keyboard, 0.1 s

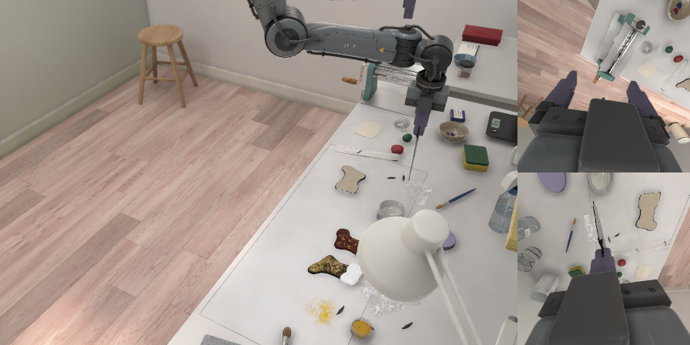R 411 693 1055, 0 100 0, -92 0 38, 3. L 497 583 1616, 0 100 0, -21 0 -98, 94. Base. Camera 909, -1 62 78, 100 1 0

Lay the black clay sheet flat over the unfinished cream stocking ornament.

R> a5 f18 s1 z3
